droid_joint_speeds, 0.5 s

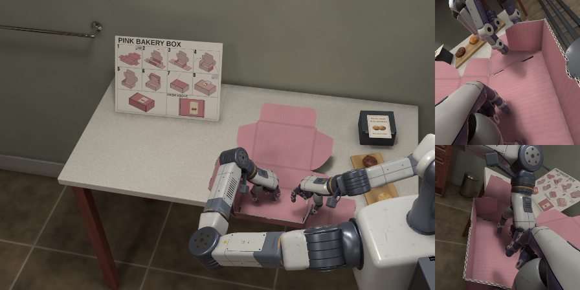R joints 72 10 -92 113 32 -61 70, 402 186 81, 2 26 -97, 69 69 20, 36, tips 15 11 124, 15 80 126, 6 44 74, -10 40 66, -21 39 59. L joints 39 55 -39 92 97 -82 -69, 493 286 18, 1 2 -100, 2 100 2, 29, tips 15 -16 124, 15 -77 126, 6 -44 74, -10 -40 66, -21 -39 60. Torso joints 643. Camera -699 514 1540, 69 -5 -72, -12 -99 -5

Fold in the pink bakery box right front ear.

[0.15, -0.23, -0.13, -0.54, 0.79, 0.73, -0.80, 0.67, 0.001, 0.003, 0.002, 0.000, 0.000, 0.000, 0.000, 0.000, 0.000, 0.000, 0.000, 0.000, 0.000, 0.000, 0.000, 0.00, 0.00, 0.00, 0.01, 0.00, 0.00, 0.00, 0.65, 0.000, 0.000, 0.000, 0.001, -0.002, -0.001, 0.000, 0.000, 0.000, 0.000, 0.000, 0.000, 0.000, 0.000, 0.000, 0.000]
